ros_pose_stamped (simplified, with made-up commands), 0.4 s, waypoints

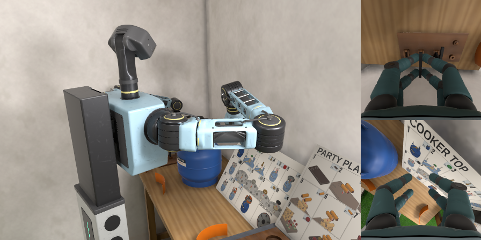R 461 -117 992, 25 11 -96, 42 -91 0, 32, tips 19 -24 131, 19 24 131, -19 24 131, -19 -24 131. L 508 404 809, 1 0 -100, -98 21 -1, 0, tips 19 8 130, 19 -9 131, -19 -9 130, -19 7 131. Base. Camera -391 -957 1466, 53 79 -31, 82 -57 -5
right_pose: {position: {x: 0.4609, y: -0.1171, z: 0.9918}, orientation: {x: -0.968, y: -0.211, z: -0.136, w: 0.029}}
right_gripper: {position: 0.0316}
right_thumb: {thumb_x: 0.0186, thumb_y: -0.0240, thumb_z: 0.1313}
right_index: {index_x: 0.0186, index_y: 0.0237, index_z: 0.1314}
right_middle: {middle_x: -0.0186, middle_y: 0.0244, middle_z: 0.1314}
right_ring: {ring_x: -0.0186, ring_y: -0.0242, ring_z: 0.1309}
left_pose: {position: {x: 0.5080, y: 0.4040, z: 0.8086}, orientation: {x: -0.630, y: 0.776, z: -0.003, w: 0.002}}
left_gripper: {position: 0.0000}
left_thumb: {thumb_x: 0.0187, thumb_y: 0.0076, thumb_z: 0.1302}
left_index: {index_x: 0.0186, index_y: -0.0086, index_z: 0.1308}
left_middle: {middle_x: -0.0186, middle_y: -0.0094, middle_z: 0.1304}
left_ring: {ring_x: -0.0186, ring_y: 0.0069, ring_z: 0.1307}
base: {forward: 0.0000, left: 0.0000, turn_left: 0.000}

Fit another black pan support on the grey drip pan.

right_pose: {position: {x: 0.4614, y: -0.1168, z: 1.0962}, orientation: {x: -0.968, y: -0.211, z: -0.136, w: 0.029}}
right_gripper: {position: 0.0312}
right_thumb: {thumb_x: 0.0191, thumb_y: -0.0234, thumb_z: 0.1315}
right_index: {index_x: 0.0186, index_y: 0.0235, index_z: 0.1314}
right_middle: {middle_x: -0.0186, middle_y: 0.0243, middle_z: 0.1315}
right_ring: {ring_x: -0.0186, ring_y: -0.0244, ring_z: 0.1306}
left_pose: {position: {x: 0.5084, y: 0.4045, z: 0.9342}, orientation: {x: -0.630, y: 0.776, z: -0.002, w: 0.001}}
left_thumb: {thumb_x: 0.0187, thumb_y: -0.0063, thumb_z: 0.1230}
left_index: {index_x: 0.0186, index_y: 0.0145, index_z: 0.1181}
left_middle: {middle_x: -0.0186, middle_y: 0.0126, middle_z: 0.1180}
left_ring: {ring_x: -0.0186, ring_y: -0.0153, ring_z: 0.1174}
base: {forward: 0.0001, left: 0.0001, turn_left: 0.000}
